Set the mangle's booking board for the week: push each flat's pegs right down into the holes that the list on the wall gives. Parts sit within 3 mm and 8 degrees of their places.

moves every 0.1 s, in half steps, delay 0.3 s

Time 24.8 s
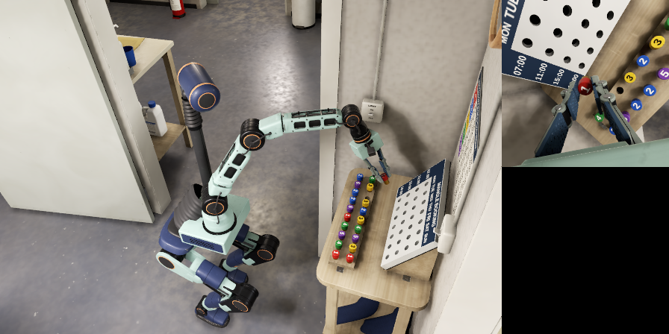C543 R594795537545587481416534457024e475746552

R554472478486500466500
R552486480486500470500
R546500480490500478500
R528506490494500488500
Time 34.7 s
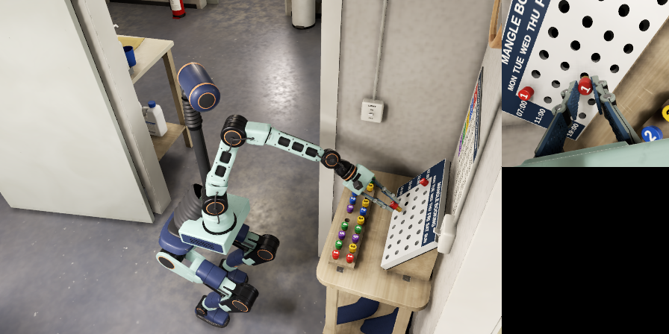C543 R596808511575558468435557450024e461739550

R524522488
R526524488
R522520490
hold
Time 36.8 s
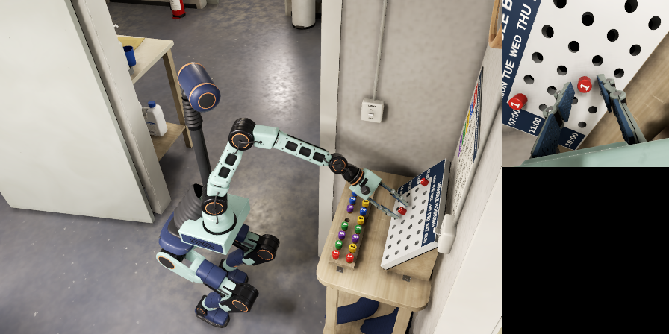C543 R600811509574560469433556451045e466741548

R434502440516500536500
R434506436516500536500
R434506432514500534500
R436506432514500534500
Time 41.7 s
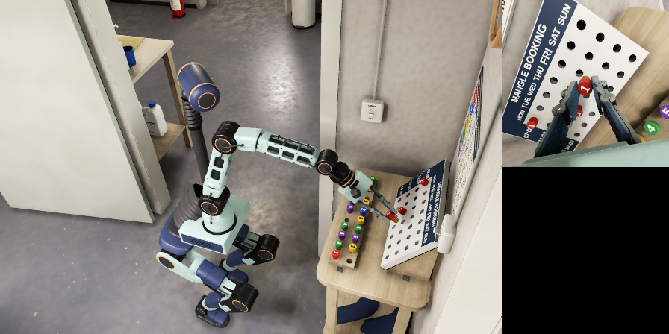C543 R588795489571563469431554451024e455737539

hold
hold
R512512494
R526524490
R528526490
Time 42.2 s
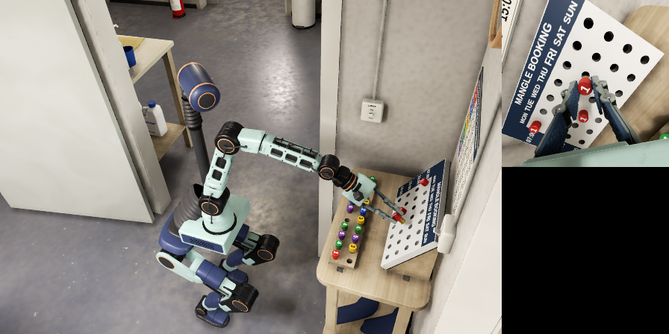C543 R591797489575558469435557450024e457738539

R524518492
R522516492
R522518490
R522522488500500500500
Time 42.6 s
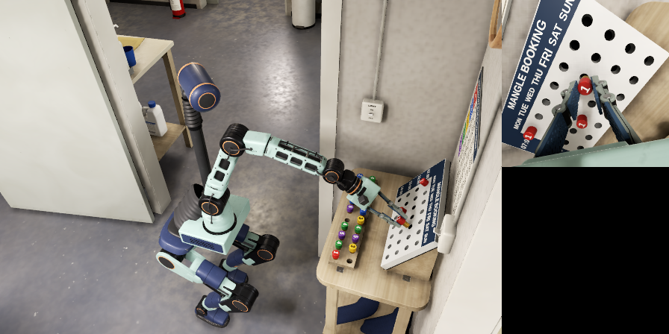C543 R596801487575559469434557451024e462740538

R526526488
R522522490
hold
R504508498
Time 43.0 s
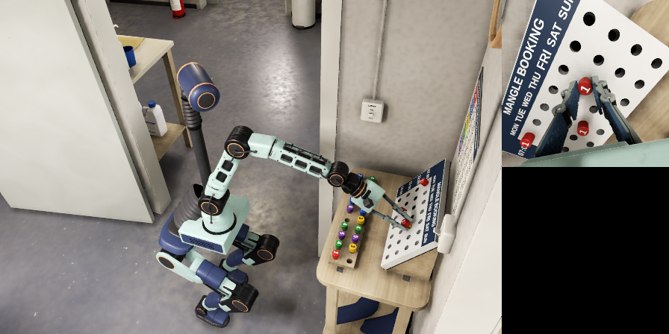C543 R599803486575558469435557450024e466742536

R498504500
R498502500
hold
hold
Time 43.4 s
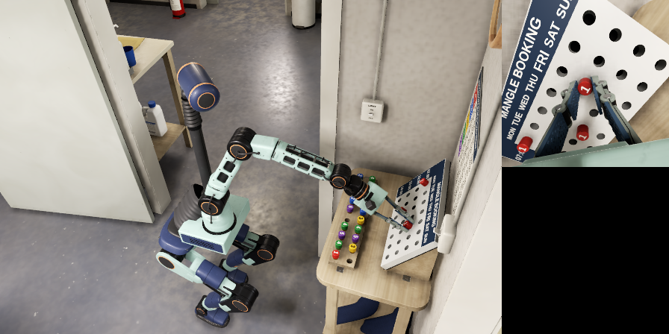C543 R601804485575558468435557450024e467743536

R498502500500500502521
hold
hold
hold
hold
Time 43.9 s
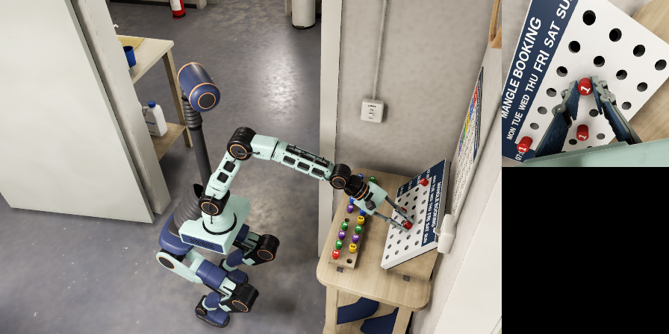C543 R601804485575558468435557450026e467743536

hold
R488492504502500502500
R468476512504500506500
R446470512506500516500
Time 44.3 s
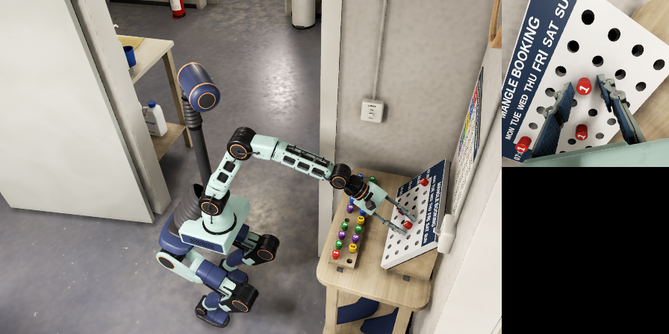C543 R601804485575558468435557450045e467743536

R428478504510500526500
R420494492512500532500
R416508484514500534500
R418516480516500536500
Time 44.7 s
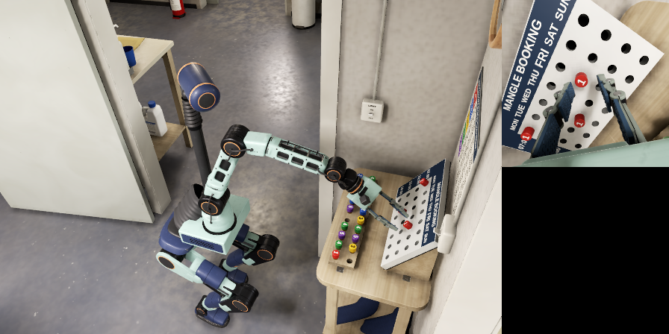C543 R592800487570565471430553452045e462740537

R418520478516500536500
R420520476514500536500
R420522476514500536500
R420522476514500534500
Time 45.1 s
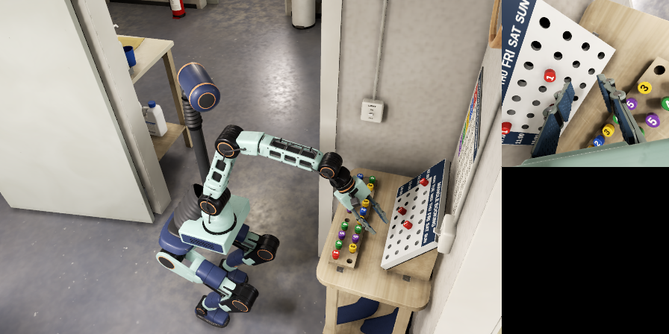C543 R574801483551583479418539457045e457739535

R418522474514500534500
R422528476514500536500
R426538478516500536500
R440546480514500532500
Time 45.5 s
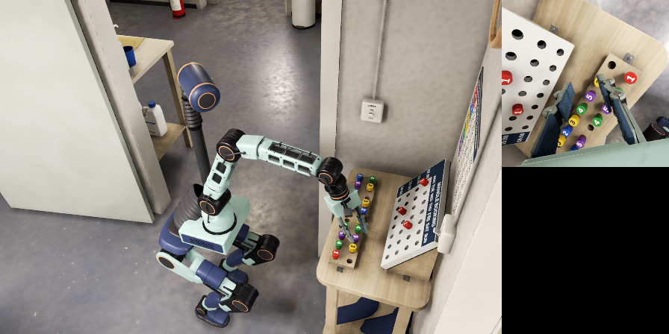C543 R557805479529595488411522460045e459740531

R464552486510500526500
R484542494506500518500
R494522498
hold
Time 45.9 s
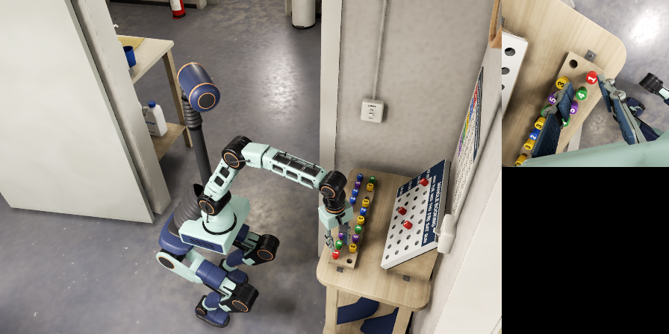C543 R542813474506600498408505461045e464743525

hold
hold
R500518500
R500536500
R500538500
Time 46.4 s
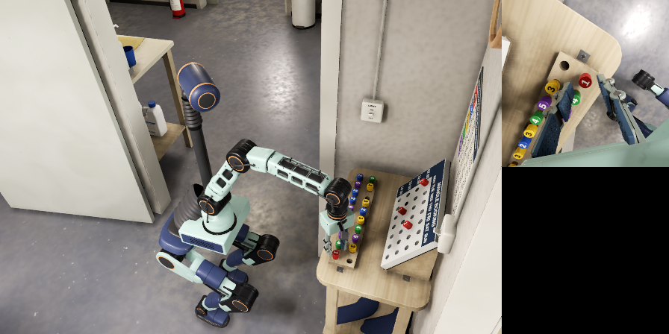C543 R541817474500600500408500461045e467746523

R500526500
R500514500
hold
hold
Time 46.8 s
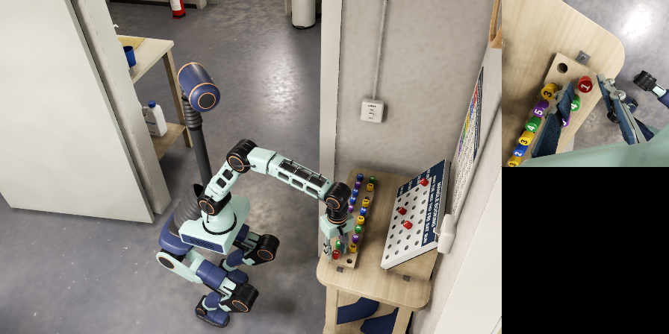C543 R541823474500600500408500461045e468746523

hold
hold
hold
R500498502
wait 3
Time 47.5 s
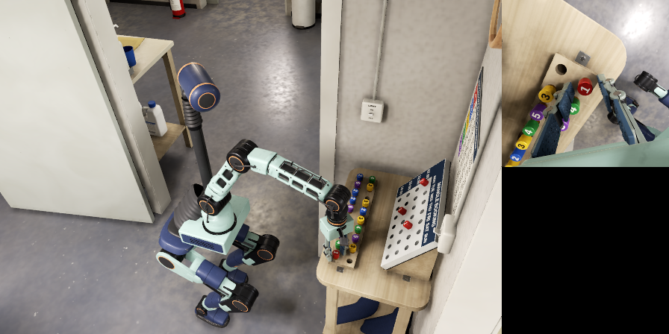C543 R541825474500600500408500461045e468746523

R500500500500500500460
R500500500500500500460
R500500500500500500460
R500500500500500500461
hold
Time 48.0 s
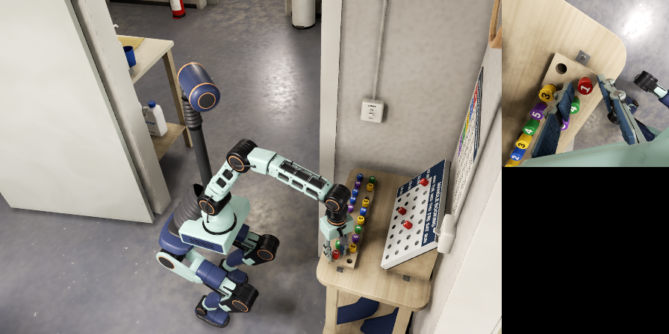C543 R541825474500600500408500461043e468746523

hold
R500484500
R500458500500500498500
R498442502496500490500
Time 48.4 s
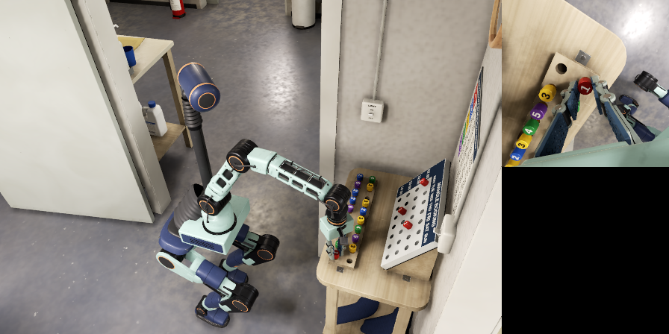C543 R541825474500600500408500461024e468746523

R498440504490500478500
R508450504486500468500
R524460502486500466500
R538476500486500466500
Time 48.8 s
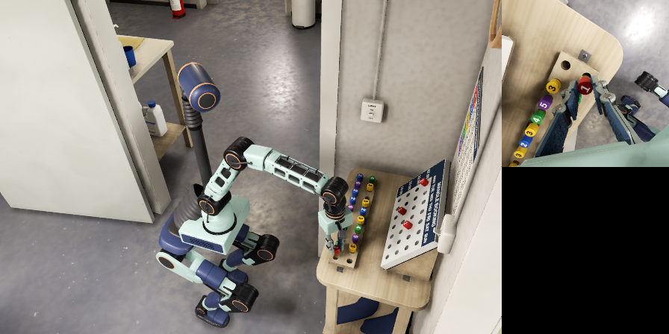C543 R541816474505600498408504461024e465744525

R544488500486500466500
R546496502486500466500
R546500502486500466500
R548504500486500466500
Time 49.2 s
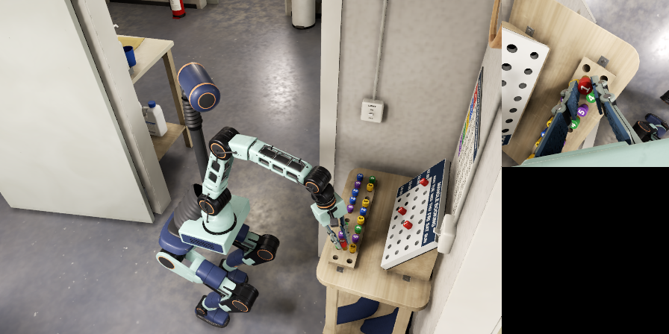C543 R547808475531594487411523460024e453738532

R548506498486500466500
R550510498486500466500
R550516496486500466500
R546522492488500468500
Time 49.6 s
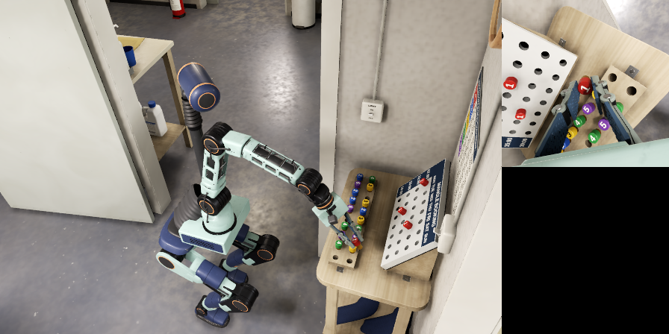C543 R557809475553582478420540456024e447736537

R542528490488500472500
R528524490492500480500
R510512494
R500502496500500498500
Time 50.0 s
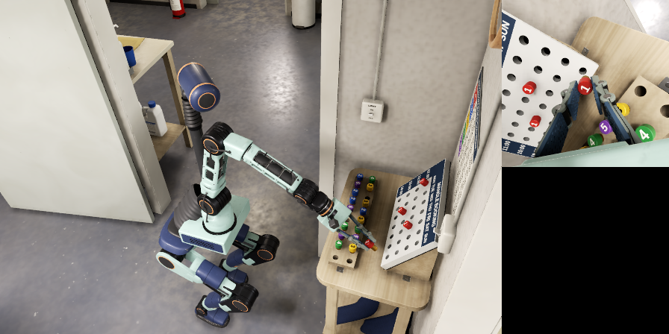C543 R568813474571564471431554452024e446736536

hold
hold
hold
R514512498
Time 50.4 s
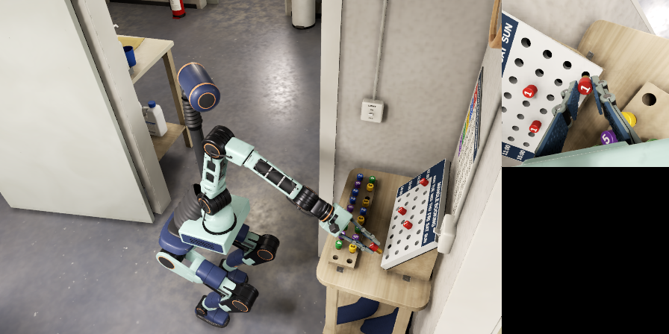C543 R570815472575558469435557451024e447736532

R526522494
R528524492
R524516492
R522516492
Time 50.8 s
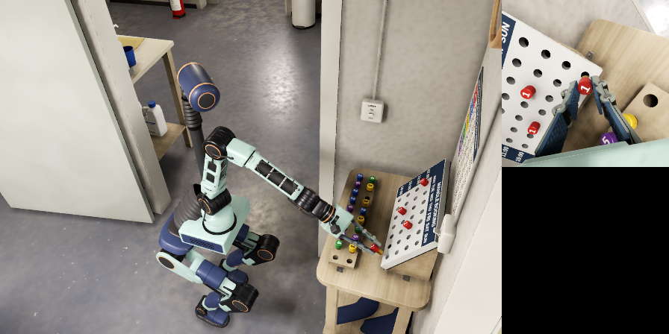C543 R572817472575559469435557451024e448737531

R522516492
R530524490
R530530494
R520518496
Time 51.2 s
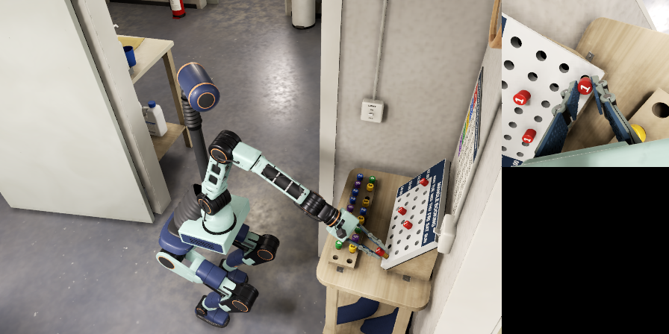C543 R576820470575558469435557451024e453739528

R510512500
R504506502
R498502504
R496500504
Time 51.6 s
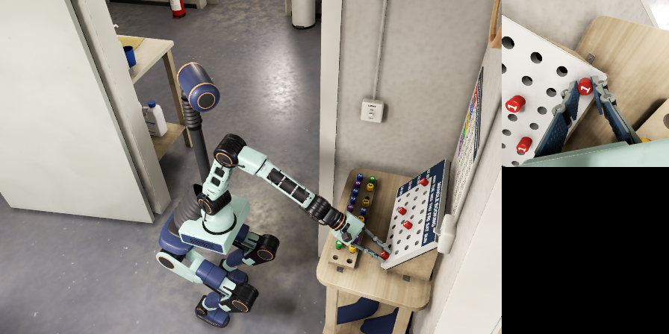C543 R580823469575558469435557451024e457741525

hold
hold
R498500504500500500521
hold
hold
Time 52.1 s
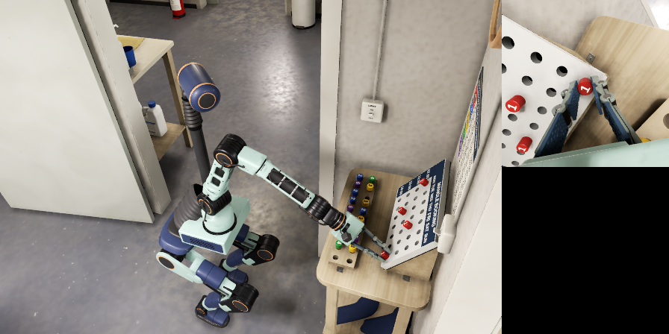C543 R580823469575558469435557451024e457741525

hold
hold
hold
R488490506502500502500
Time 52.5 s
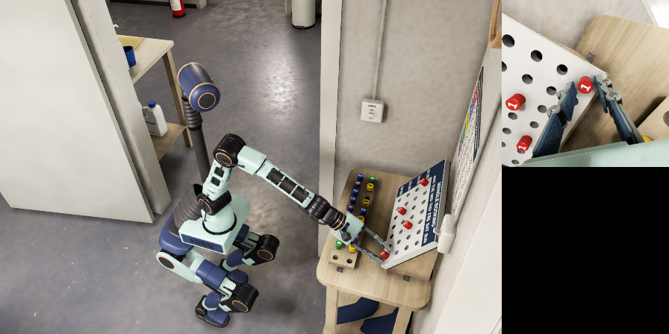C543 R580823469575558469435557450043e456741525

R466474518504500506500
R462466536504498510500
R476474554506498514500e480486552
R486482564508500518500e486490542
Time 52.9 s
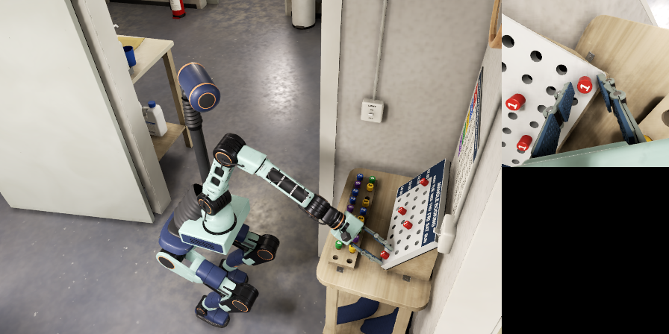C543 R579822470575559469434557451045e456740526

R492484574508502520500
R502488594510500524500
R506492604512500526500
R508492604512500526500
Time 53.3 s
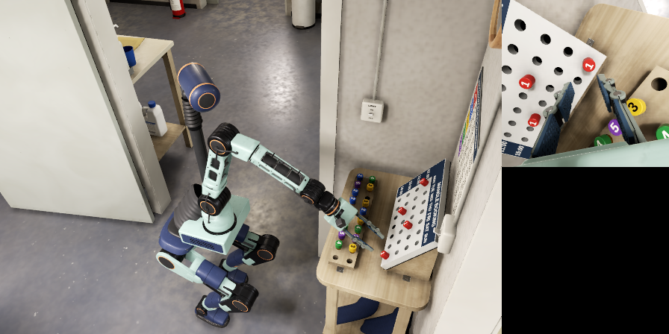C543 R573816480569567472430553453045e451737537

R510492608510500528500
R510494608512500528500
R510494610512500526500
R510494610512500526500
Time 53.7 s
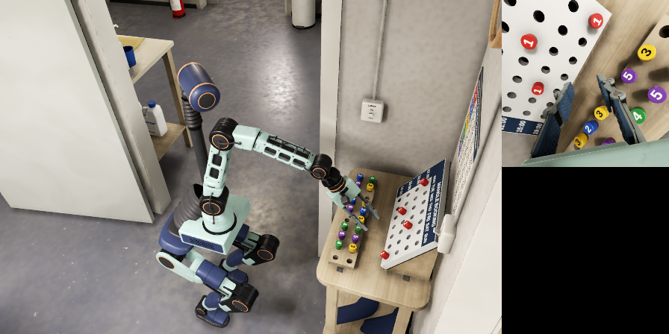C543 R573813502555580478421542456045e453736543

R510494610512500526500
R508494608512498526500
R508496608512498526500
R510496606512500528500
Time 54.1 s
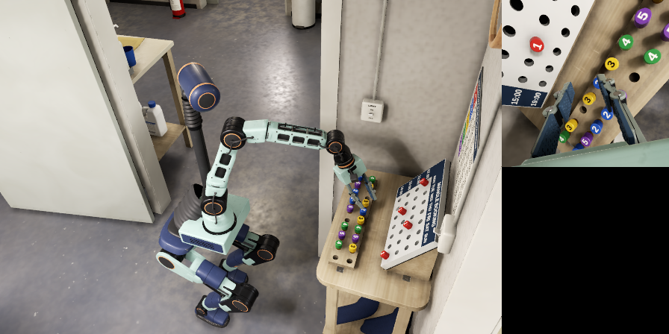C543 R576811525538591484413529460045e462739547

R510500606512500528500
R510510602512498526500
R508522582512498522500
R506540550508500516500
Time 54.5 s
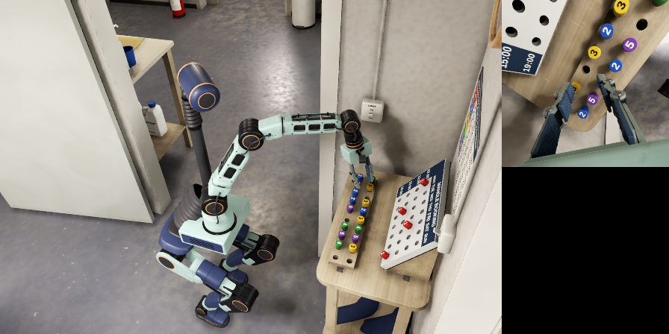C543 R578810549518598492409514461045e477747552

R504536522506500510500
R502518508
R500504500
hold
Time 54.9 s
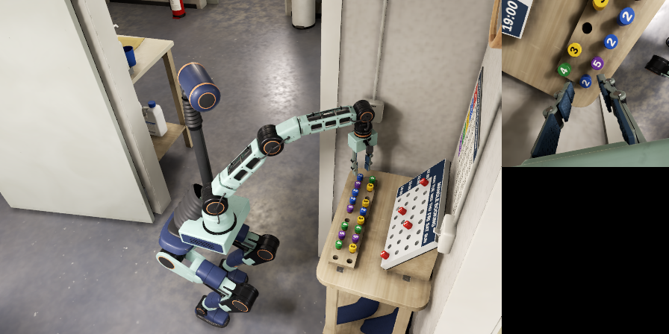C543 R579814567502600499408501461045e491759557

hold
R500518500
R498534502
R500534502
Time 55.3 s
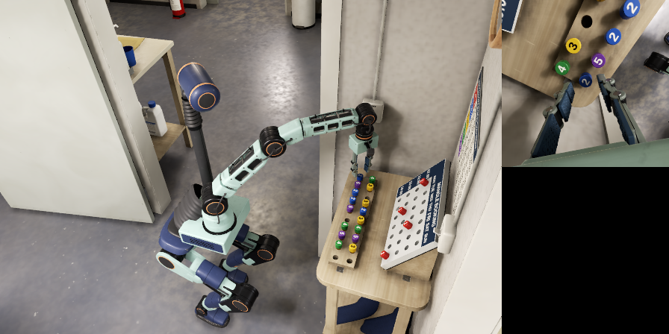C543 R579817568500600500408500461045e493760557

R500526500
R500514500
hold
hold
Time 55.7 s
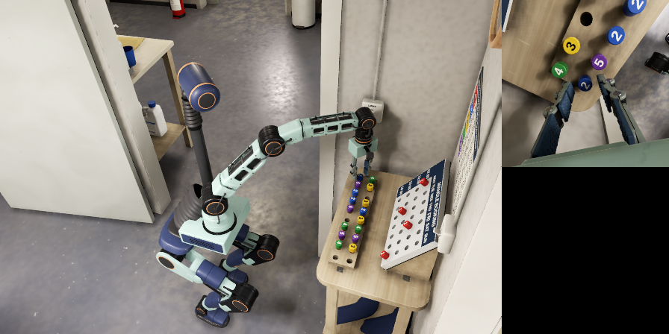C543 R579822568500600500408500461045e492759557

R500500500
R500500500500500500460
R500500500500500500460
R500500500500500500460
R500500500500500500462
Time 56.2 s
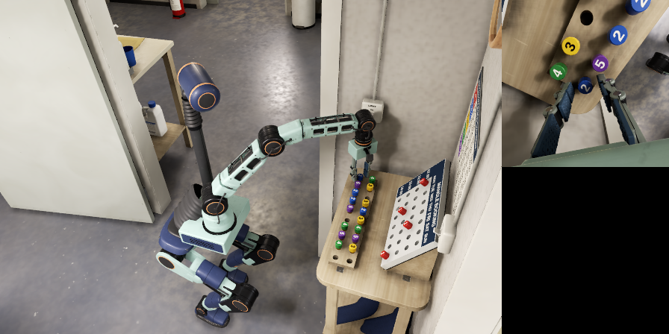C543 R579824568500600500408500461045e492759557

hold
hold
R500496500
R498472500498500498500
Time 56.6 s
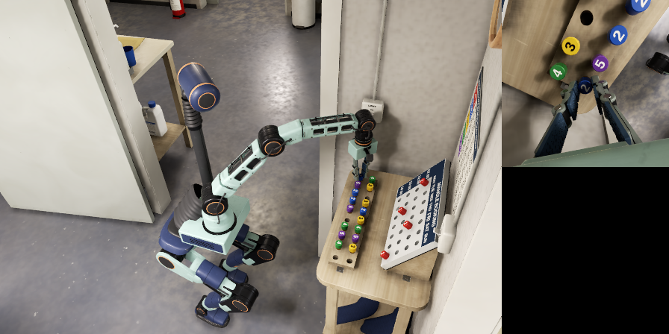C543 R579824568500600500408500461024e492759557

R498446498498500494500
R500430494494500484500
R504432484488502474500
R512444470486502466500
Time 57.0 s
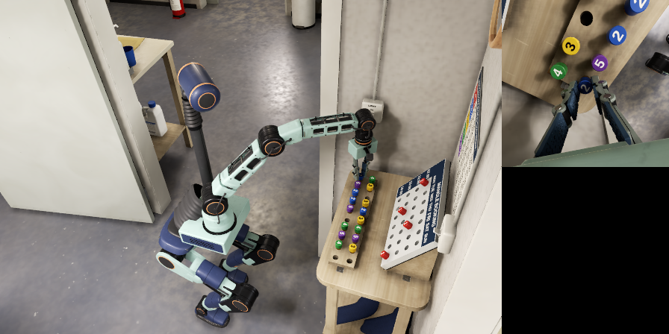C543 R579822568500600500408500461024e491759557

R522460456486500464500
R530476450486500466500
R534482446484500466500
R534486446484500466500
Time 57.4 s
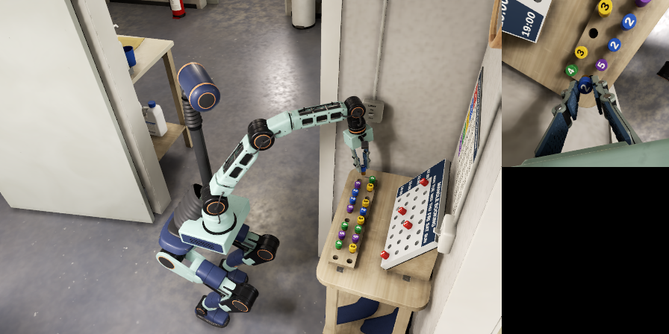C543 R580808564519598493409514461024e481750557

R534486444486500464500
R536490444486502466500
R536492444486502466500
R540498446486500466500
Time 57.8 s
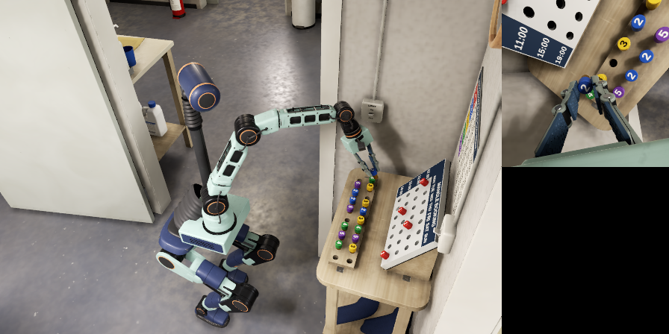C543 R588804553543589482415532458024e470743556

R542506448486500466500
R544518460488500470500
R538524474492500476500
R522518486
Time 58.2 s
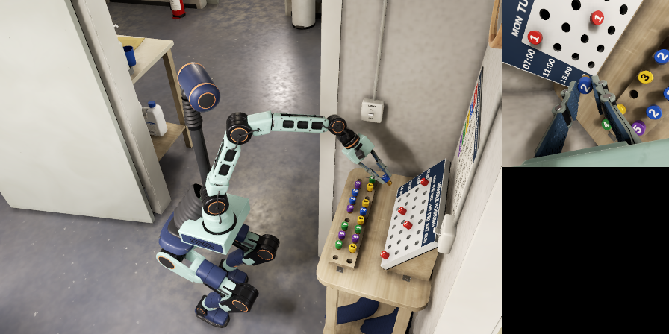C543 R596802540564573474426549454024e463740555

R508506496498500496500
hold
R500500500
R502502498
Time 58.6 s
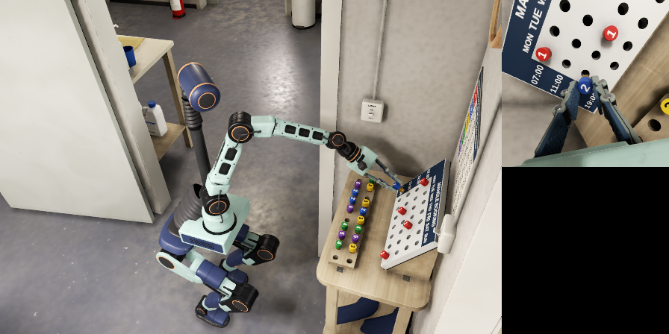C543 R603806534575559470435558451024e465741557

R510510492498502500500
R520518486
R524520488
R522516490
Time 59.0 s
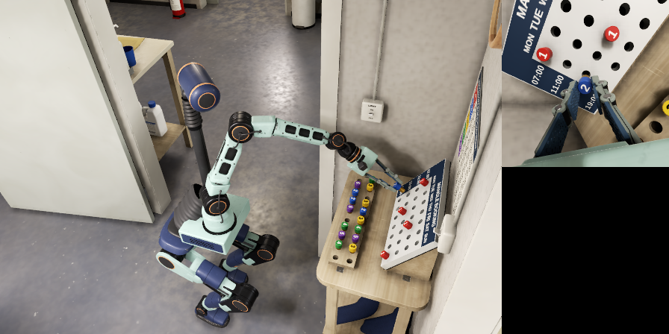C543 R603806534575559470435558450024e465742558

R522516492
R524518488
R528524486
R530524484
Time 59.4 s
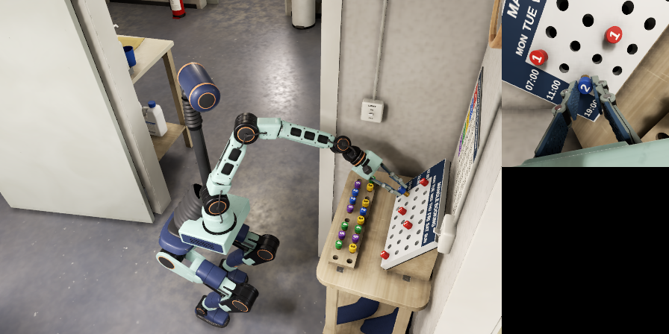C543 R608810532575558469435557450024e471744558

R524520488
R516514490
R508508494
R502504498
